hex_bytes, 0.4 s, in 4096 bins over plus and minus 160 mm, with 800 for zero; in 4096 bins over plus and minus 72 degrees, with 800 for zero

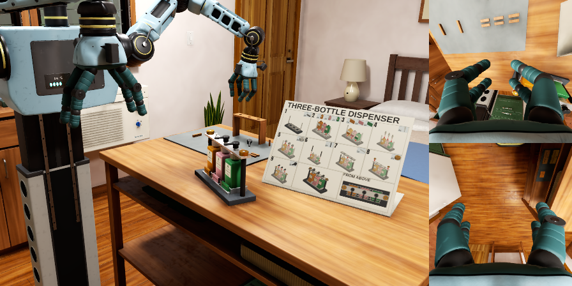R -196 166 691, 0 100 0, 74 0 67, 112, tips 19 -66 131, 19 66 131, -19 66 131, -19 -66 131. L 99 283 1458, -19 97 14, 55 22 -80, 32, tips 18 24 131, 19 -24 131, -19 -24 131, -19 24 131. Base. Camera 548, 0 31 95, 100 -1 0

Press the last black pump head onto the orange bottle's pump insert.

800800800800800800000800800800800800800800800800800800800BFE49082984785F812B70800800800800800800800800800800800800800800800
